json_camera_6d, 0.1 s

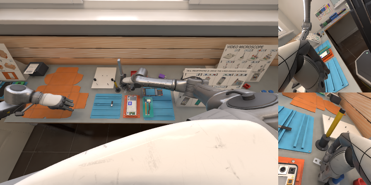R -110 -21 866, -10 63 77, -93 -34 16, 1, tips 18 38 122, 19 63 124, 7 49 68, -11 47 61. L -407 102 613, 31 47 82, -95 15 27, 0, tips 23 -48 87, 19 -51 134, 6 -47 80, -11 -44 71. Base. Head -18 60. Camera 744, 0 -50 -87
{"right": {"position": [-0.110, -0.021, 0.866], "rotation": [-0.365, 0.695, -0.620, -0.925, -0.345, 0.159], "gripper": 0.001, "thumb": [0.018, 0.038, 0.122], "index": [0.019, 0.063, 0.124], "middle": [0.007, 0.049, 0.068], "ring": [-0.011, 0.047, 0.061]}, "left": {"position": [-0.407, 0.102, 0.613], "rotation": [-0.010, 0.868, -0.496, -0.950, 0.146, 0.275], "gripper": 0.000, "thumb": [0.023, -0.048, 0.087], "index": [0.019, -0.051, 0.134], "middle": [0.006, -0.047, 0.080], "ring": [-0.011, -0.044, 0.071]}, "base": [0.000, 0.000, 0.000], "head": [-0.315, 1.046]}

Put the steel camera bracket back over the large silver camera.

{"right": {"position": [-0.110, -0.026, 0.859], "rotation": [-0.366, 0.694, -0.620, -0.925, -0.345, 0.159], "gripper": 0.000, "thumb": [0.019, 0.041, 0.121], "index": [0.020, 0.060, 0.122], "middle": [0.007, 0.048, 0.072], "ring": [-0.011, 0.046, 0.064]}, "left": {"position": [-0.407, 0.102, 0.613], "rotation": [-0.010, 0.868, -0.496, -0.950, 0.146, 0.275], "gripper": 0.000, "thumb": [0.023, -0.048, 0.087], "index": [0.019, -0.052, 0.134], "middle": [0.006, -0.047, 0.080], "ring": [-0.011, -0.044, 0.071]}, "base": [0.000, 0.000, 0.000], "head": [-0.313, 1.046]}
